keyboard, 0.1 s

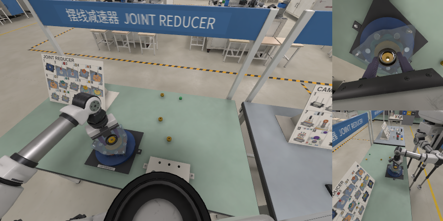R -254 527 290, 5 100 -4, 78 -1 62, 53. Base. Head -9 49. Camera 1416, 0 75 66, 100 0 0

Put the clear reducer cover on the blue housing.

> f2 i1 j1 x10
